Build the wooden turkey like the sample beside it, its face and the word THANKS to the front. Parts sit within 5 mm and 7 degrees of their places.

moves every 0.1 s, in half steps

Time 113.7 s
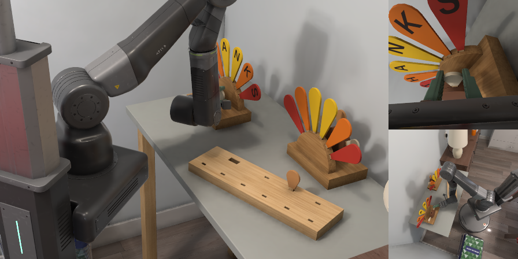C530 R525707660547522586518593467030e515602604

hold
hold
hold
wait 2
R488494482
R480490464
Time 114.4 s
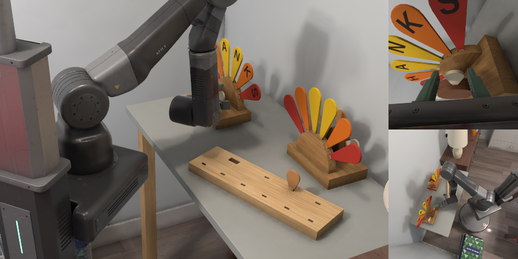C530 R524706658547522585518592467047e515602603

R482486440494498500500
R491486421485492500508
R511488408474486497500
R531492403464482497500
R544496400458480495500
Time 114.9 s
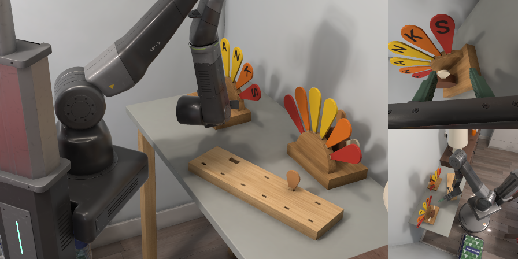C530 R526704636538539584524583450055e512589582

R550498399456478495500
R554500400452476496500
R556498401450476495500
R556498401452476494500
R556498401452476494500
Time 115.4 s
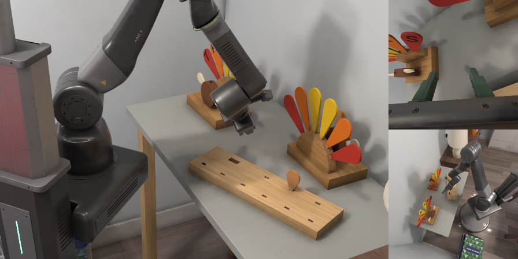C530 R540703609524569568541557428055e497574570

R558498403452476496500
R558496403449474497500
R559496399449472499500
R559496397448472501500
R558498395448472503500
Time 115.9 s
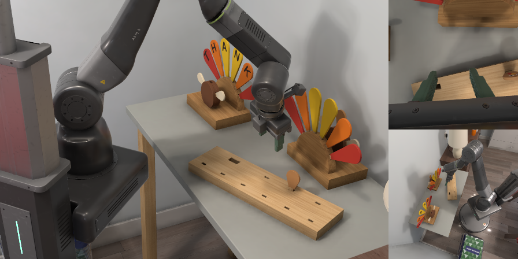C530 R555703582511593536560523423055e494572570

R557500399447474505500
R550506409453476507500
R540514425459480508500
R528516445469486507500
R517514465480492505500
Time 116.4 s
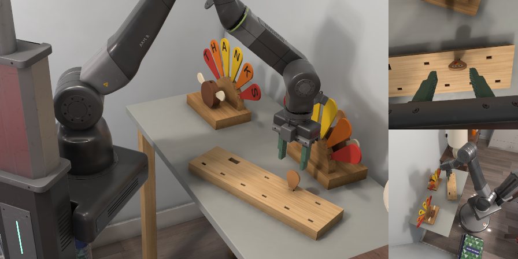C530 R566705562501600503573502431055e502578570

R508508484
R501502496496498501500
hold
hold
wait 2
R500514502500500498500
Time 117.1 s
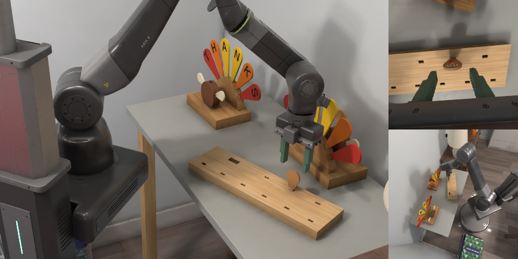C530 R567706561500600500574500432055e504580571

R499530504
R497542503
R498546501
R498538501
R498524500
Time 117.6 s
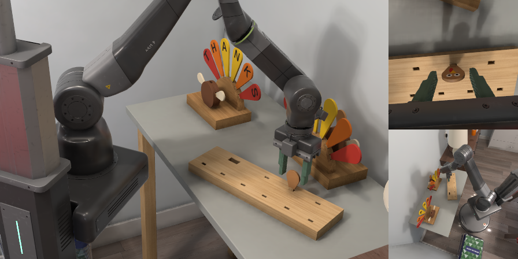C530 R567716561500600500574500432055e510585572

R498510500
hold
hold
R498498501502500500460
R498498500502500500460
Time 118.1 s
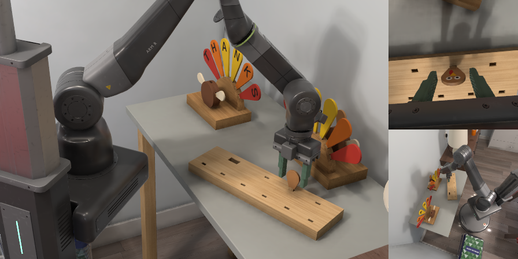C530 R567718561500600501574500432055e511586572

R498498500500500500460
R498498500500500498460
R498498501500500498490
R498498500500500500490
R500498500500500500490
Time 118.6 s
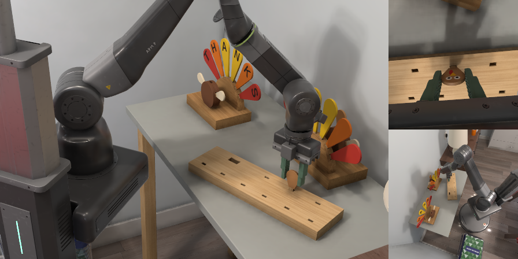C530 R567718561501600501574500432038e510586571

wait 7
R500500502
hold
hold
hold
R498486501
R498470501
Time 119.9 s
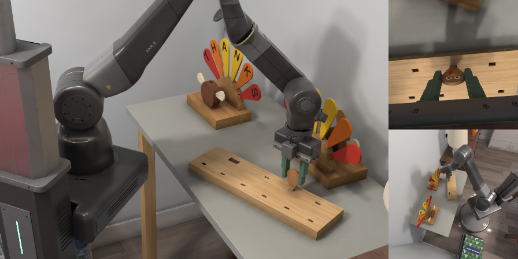C530 R567716562501600501574500432038e510585572

R497452503500498500500
R494440507500494500500
R484438529500478500500
R471446557500458502500
R461460581500442502500
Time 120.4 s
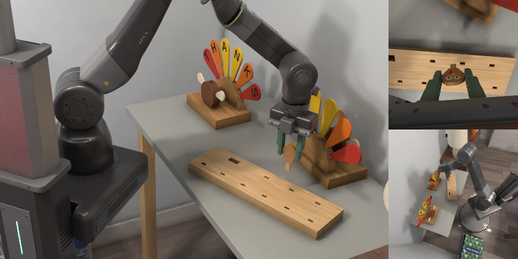C530 R563702570500600501587500450038e500577574

R456468592500432500500
R453476597500428500500
R452478599500426502500
R452480601501426502500
R450480601502428500500
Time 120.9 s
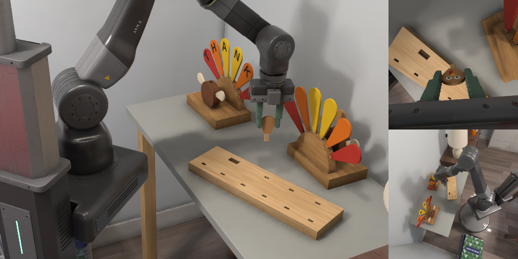C530 R551696596499600500599501515038e489571586

R450480599502428500500
R452478599502428500500
R452480599502428500500
R450480599502428500500
R450480599500428500500
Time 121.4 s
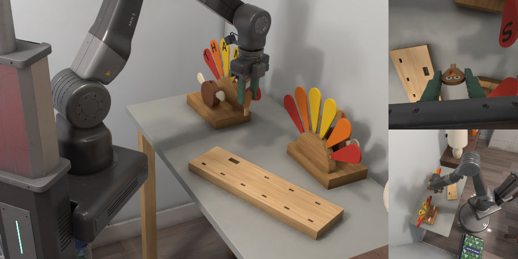C530 R540691620499600500573501568038e478568596

R452480599500428500500
R452482599502428500500
R450482599502430500500
R450484599502430499500
R450486599502430499500
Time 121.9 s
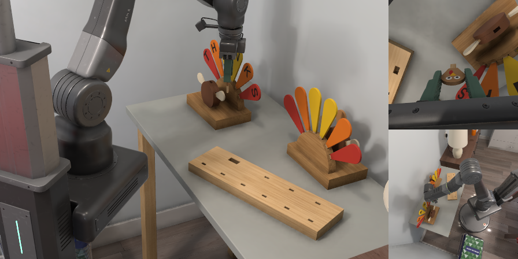C530 R526687650500600500509500600038e470569605

R453492595500430500500
R454498591500432500500
R461504579500442500500
R468506562502456500500
R479506542502470500500
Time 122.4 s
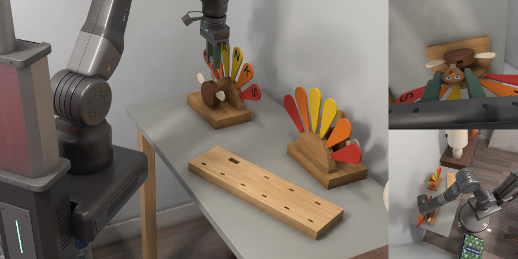C530 R516687671500600500458500591038e465573616

R487504526500482500500
R493502511500492500500
hold
hold
hold
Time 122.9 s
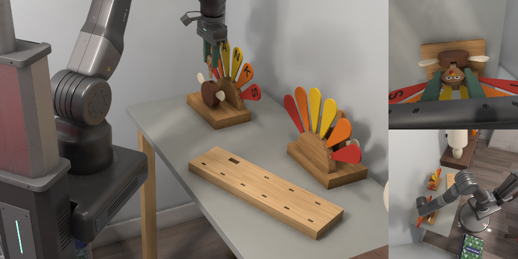C530 R515688673500600500453500588038e465574618

hold
hold
R499498498
R499498496
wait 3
R500508500
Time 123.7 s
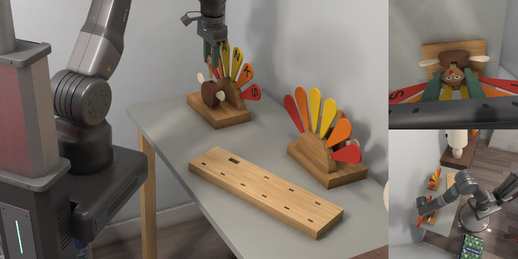C530 R515688673500600500453500588038e465574618

R501516502500502502500
R501520502
R500518500
R499518498
R499522498
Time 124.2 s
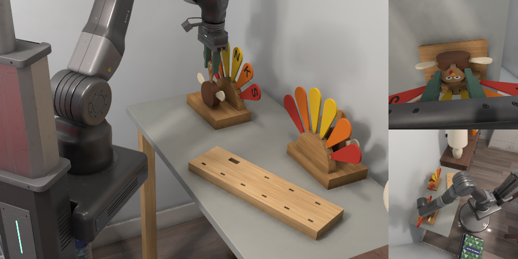C530 R515693673499600500454500589038e467576621

R499524498
R498520500
R498510500
hold
hold
R499500498500500500518
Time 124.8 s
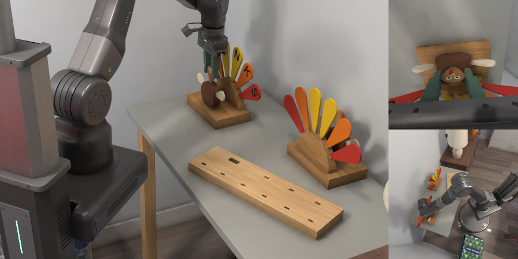C530 R515697674499600500454500589038e468578623

hold
hold
hold
hold
hold
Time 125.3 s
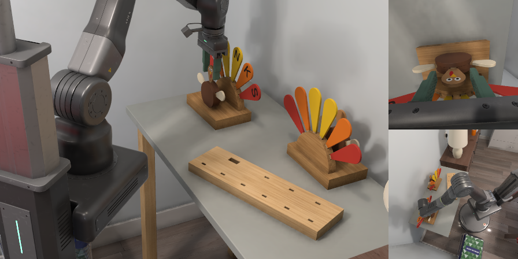C530 R515697673499600499454500589056e468578623

hold
hold
hold
hold
R500486500
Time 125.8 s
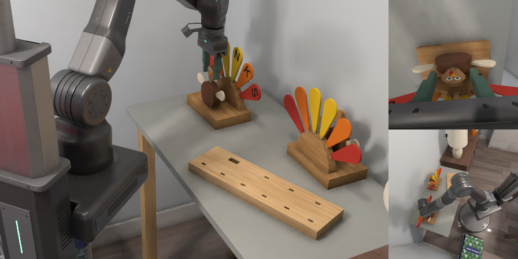C530 R515697673499600499454500589056e468578623

R499468498500500500540
R496440493500500500540
R491418487500500500540
R484404475500500500540
R477404467500500500540
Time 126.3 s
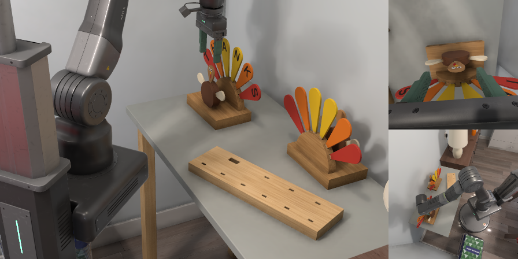C530 R513678670499600500454500589090e463570614

R475416467500500500531
R480434472
R487456480
R491472485
R494486492
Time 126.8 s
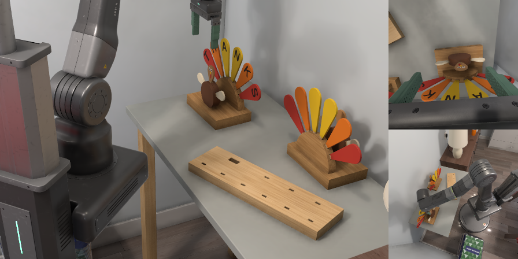C530 R509665664499600500454500589110e456563603

hold
hold
hold
hold
hold
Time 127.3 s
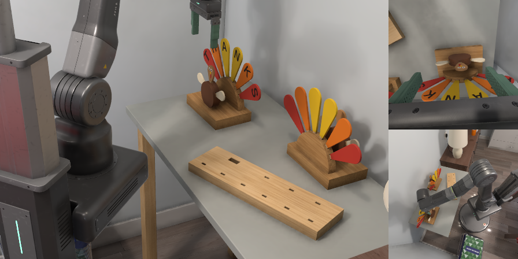C530 R509665664499600499454500589110e456563602

hold
hold
hold
hold
hold
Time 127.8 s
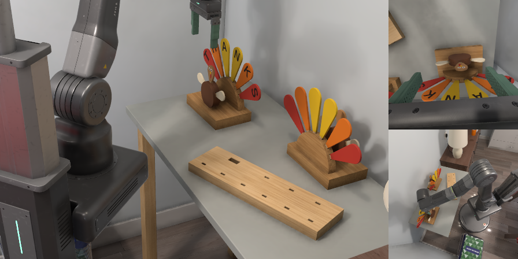C530 R509665664499600499454500589110e456563602

done
